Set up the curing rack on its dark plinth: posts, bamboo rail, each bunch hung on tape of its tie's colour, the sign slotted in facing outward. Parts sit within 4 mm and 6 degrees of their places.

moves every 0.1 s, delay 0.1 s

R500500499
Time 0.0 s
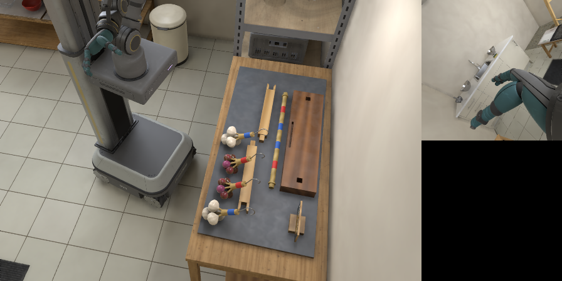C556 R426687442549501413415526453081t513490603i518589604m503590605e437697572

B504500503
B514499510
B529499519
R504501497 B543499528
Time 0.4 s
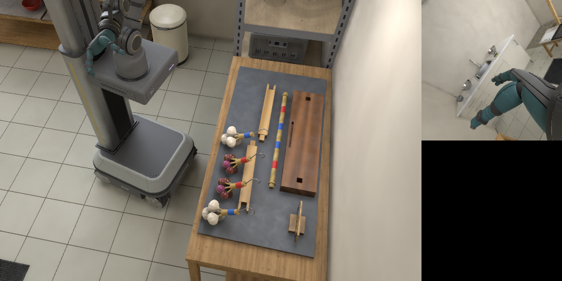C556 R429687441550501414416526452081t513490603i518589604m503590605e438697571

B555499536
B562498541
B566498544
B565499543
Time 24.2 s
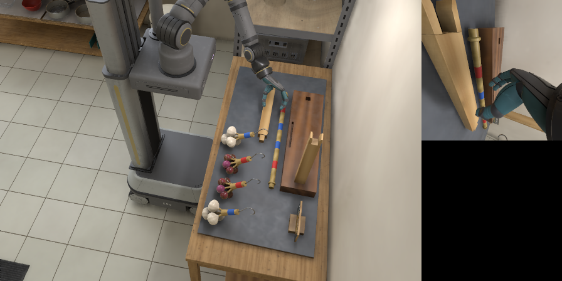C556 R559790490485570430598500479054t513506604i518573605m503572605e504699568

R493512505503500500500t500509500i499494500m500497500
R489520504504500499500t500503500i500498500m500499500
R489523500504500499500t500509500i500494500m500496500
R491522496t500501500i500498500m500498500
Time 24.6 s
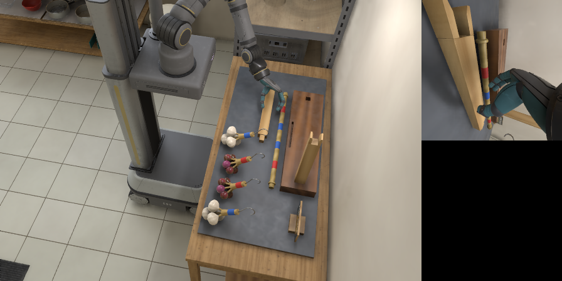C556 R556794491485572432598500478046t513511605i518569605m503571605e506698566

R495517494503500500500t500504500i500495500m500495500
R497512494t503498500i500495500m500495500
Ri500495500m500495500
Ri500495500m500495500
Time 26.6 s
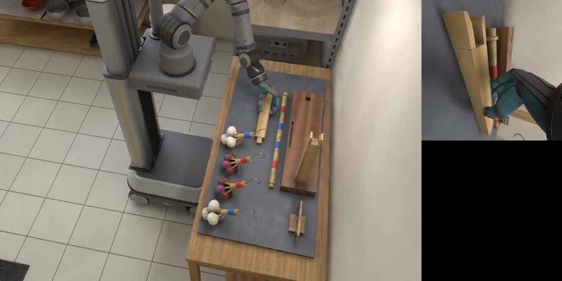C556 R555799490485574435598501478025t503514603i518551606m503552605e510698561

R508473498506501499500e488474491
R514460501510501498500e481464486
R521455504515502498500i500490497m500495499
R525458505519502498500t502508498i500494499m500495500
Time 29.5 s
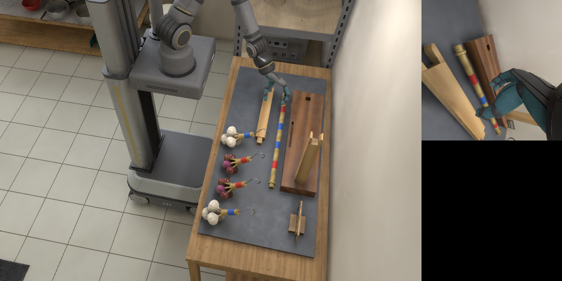C556 R560785493486586451597502476054t512506605i518573605m504573605e503681550

R493509498497500500500
R493509498497499500500
R494508497
R495507498498500500500
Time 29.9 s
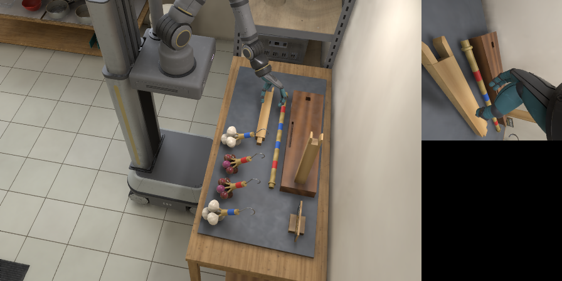C556 R557788492487584447597501476054t512506605i518573605m504573605e505682550

R497505498
R498503499499500500500
hold
hold
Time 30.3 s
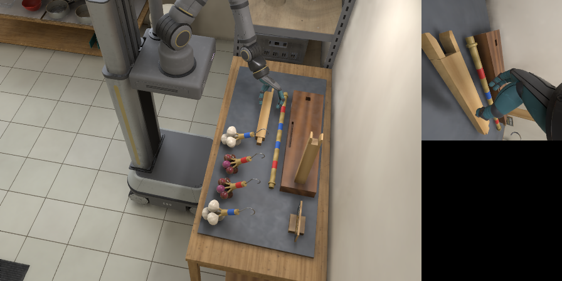C556 R556790492487583446597500476054t512506605i518573605m504573605e506683550

R497506497499500500500t500503500i500497500m500497500
R493513494498500500500i500498500m500499500
R490520490497499500500t501510500i500494500m500497500e517514495
R490523487497499499500t500504500i500496500m500496500e519517494
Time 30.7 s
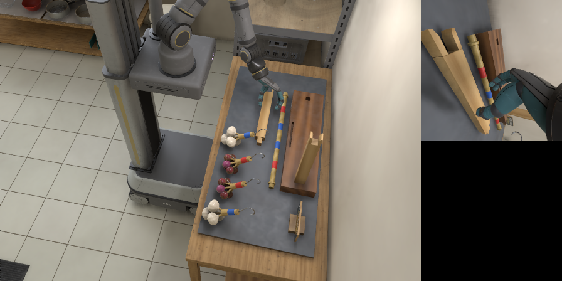C556 R555791491487583445597500477052t512507605i518571605m504572605e507684549

R493521487t500504500i500495500m500495500e518516491
R495517489t500503500i500495500m500495500e515511488
R498509493t500504500i500495500m500495500e509505490
Rt500504500i500495500m500495500
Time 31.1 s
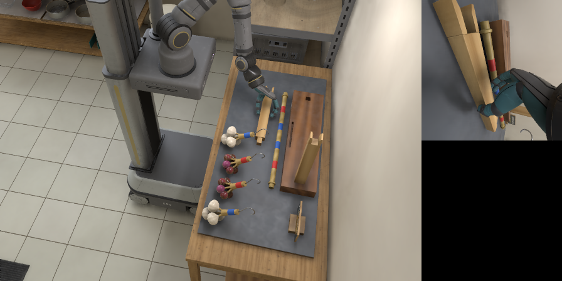C556 R552799487488581442597499478040t513513605i517565605m504567605e513689546

R500501499t500504500i500495500m500495500
Rt500499500i500497500m500495500
Rt500502500m499500500
Rt501510498i500494498m500498499
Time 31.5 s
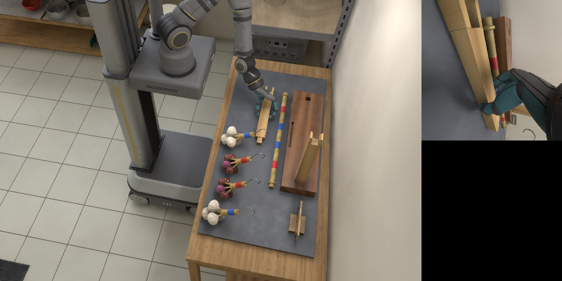C556 R552800486488581442597499478034t513515605i517561606m504562605e515690545

Rt501519496i500490498m500497499
Rt502522494i500487496m500494498
hold
Ri499485496m500493498
hold
R501498499
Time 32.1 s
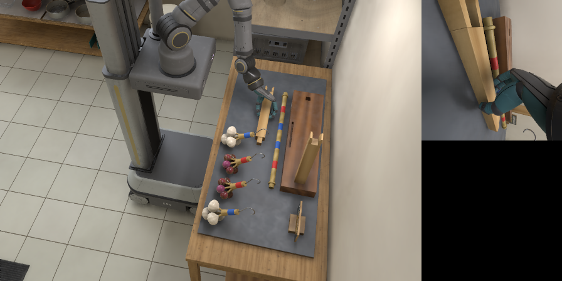C556 R552800486488581443597499478031t513518604i518560605m503561605e515690545

R502490500501500500500
R505479501503501500500
R511464503508501500500
R517453504512502499500
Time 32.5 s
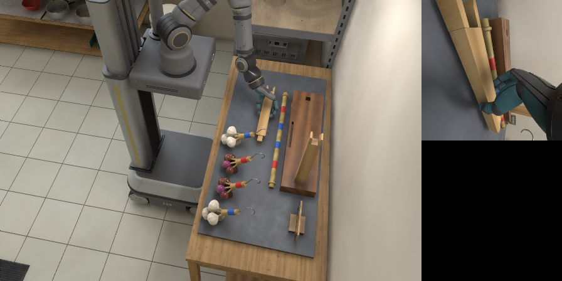C556 R552798487488582443597499477031t513517604i517560605m503561605e513687544

R525450506517502499500e465464486
R530453508521503498500e471474490
R534460509523503498500e482485491
R535465509524503498500e491491489
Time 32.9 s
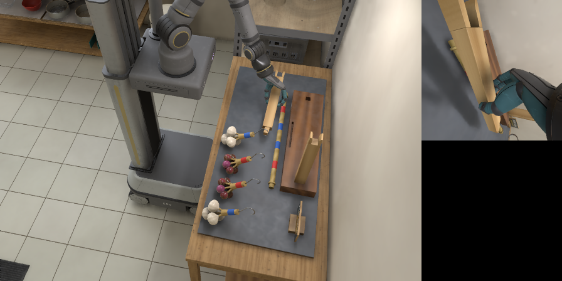C556 R558784489487589456597502475031t513517604i517560605m503561605e502675540

R535469508524503498500t500521495
R535471508524503498500
R535471508524503498500
R534471509524503498500
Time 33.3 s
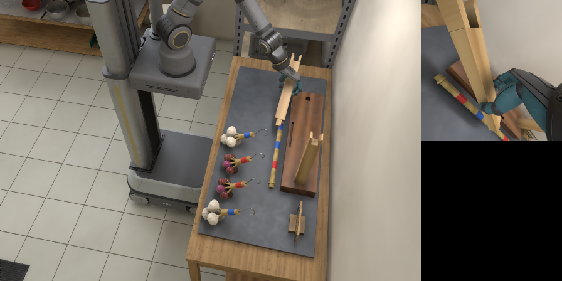C556 R572771493489599487596508473031t512517604i517560605m503561605e500673536

R534469510524503498500
R533469511524504499500
R532468511524504499500
R532469511524504499500
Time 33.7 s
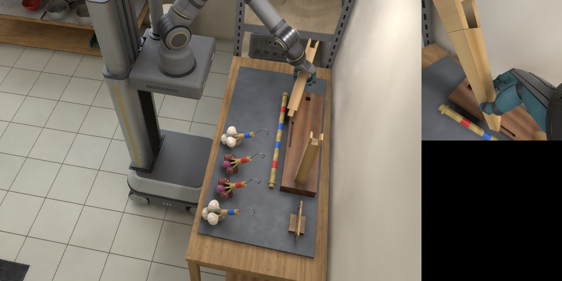C556 R582762497490599513595513472031t512517605i517560605m503561605e504675532

R532472511524503498500
R532478510524503499500
R532491510524504499500
R530504509522504499500
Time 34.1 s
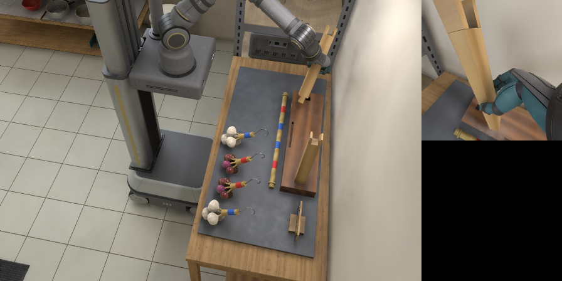C556 R595751503493590544594521473031t512517605i517560605m503561605e510680527

R524516508518503499500
R517522506513502499500
R509518503t503521494i500486497
R504510501503501499500
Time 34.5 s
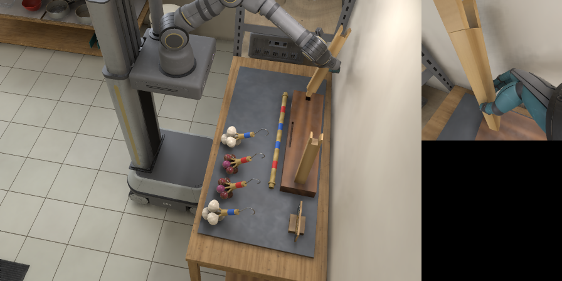C556 R604754507495577563593527475031t512517605i517560605m503561605e518688521

hold
hold
hold
hold
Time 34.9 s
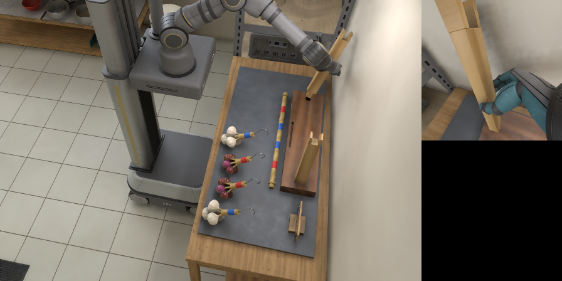C556 R606756507496576565593527475031t512518604i517560605m503561605e519690520

hold
hold
R499498500
hold
hold
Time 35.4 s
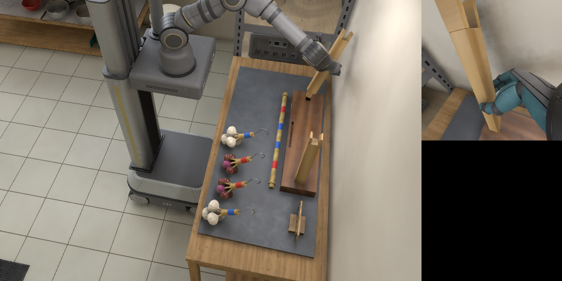C556 R605756507496576565593527475031t512518604i517560605m503561605e519690520

hold
R499507499501501499500
R499513499502502499500
R499515498
R499511499
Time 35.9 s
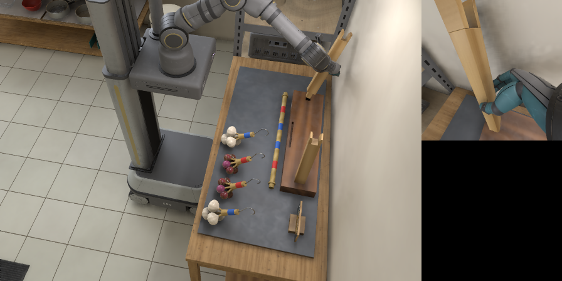C556 R605757508497575566593526475031t512518604i517560605m503561605e519690520

R501506500
R502503502
R504501502
R505501503
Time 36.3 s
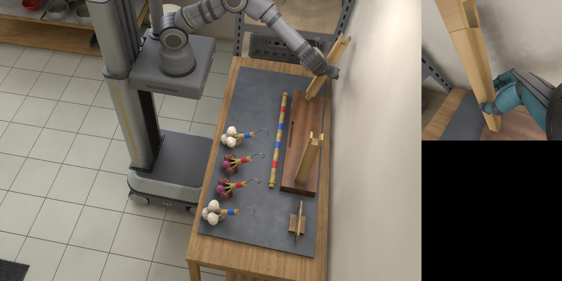C556 R605761508498575567593526474031t512518604i517560605m503561605e520691520

R504500502501500498500
R501500500503500495500
R493498495506500491500
R486498490509500487500
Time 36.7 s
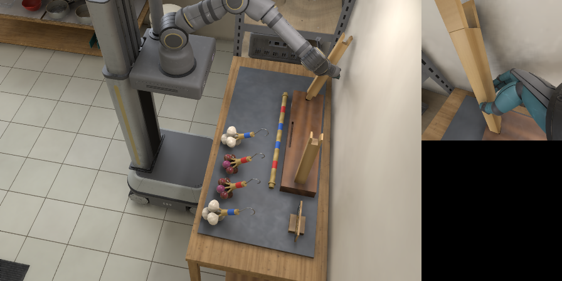C556 R607762509499574567593525474031t513518604i517561606m503561605e520692519

R480498487511500484500
R478500485511500483500
R478502485510500483500
R480503486509500485500
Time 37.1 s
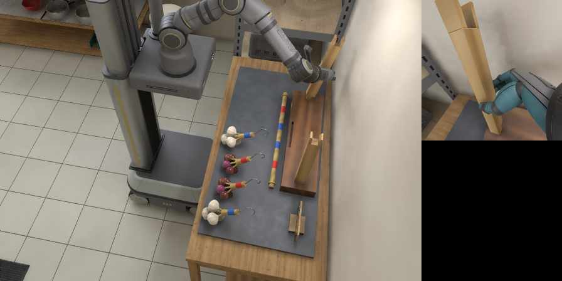C556 R602761505511565575596511476031t513518604i517561606m503561605e517688514

R486503491
R493501495503500496500
R498500499
hold
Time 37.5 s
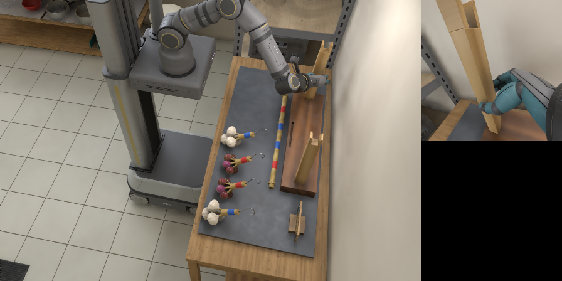C556 R597762502519557580597500477031t513518604i517561606m503561605e516688509

hold
R498503499
R497507499
R497510499
R498510499t500515496i500489497m501495498
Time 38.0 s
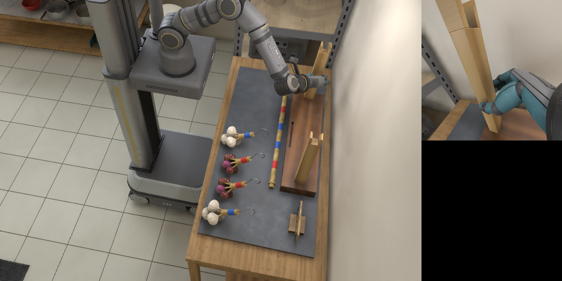C556 R596763502519557580597500477031t513518604i517561606m503561605e516689509

R499507499t500505499i500496499m500498499
R499504499t501500500i500501500m500501500
Rt501499500i500502500
Rt501499500i500502500m500502500
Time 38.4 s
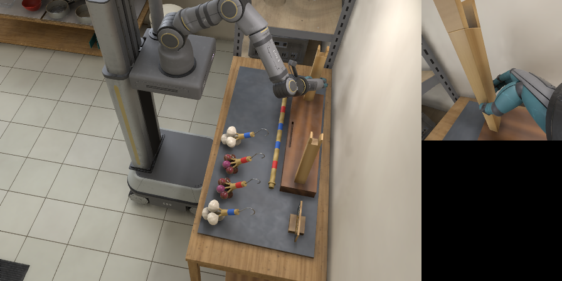C556 R596766501519556580597500477033t512516604i517561605m503562605e517690508

Rt500498500i500502500m500502500
R500500500t500495500i500506500m500506500
Rt500493500i500507500m500507500
Rt500495500m500505500
